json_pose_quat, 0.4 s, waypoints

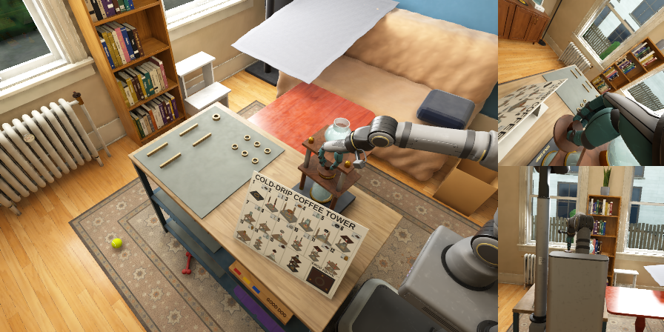R 538 120 375, 0 1 -100, 100 8 0, 15, tips 14 25 105, 18 52 106, 4 52 105. Base. Camera 297 723 1063, 46 -47 -75, -73 -69 -1
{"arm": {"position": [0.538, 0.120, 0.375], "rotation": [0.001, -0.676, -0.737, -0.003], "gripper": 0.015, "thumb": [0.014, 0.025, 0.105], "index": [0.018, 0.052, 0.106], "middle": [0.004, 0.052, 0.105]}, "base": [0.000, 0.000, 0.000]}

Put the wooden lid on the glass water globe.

{"arm": {"position": [0.567, 0.014, 0.495], "rotation": [0.000, -0.741, -0.671, -0.003], "gripper": 0.000, "thumb": [0.015, 0.038, 0.101], "index": [0.017, 0.043, 0.103], "middle": [0.003, 0.049, 0.103]}}
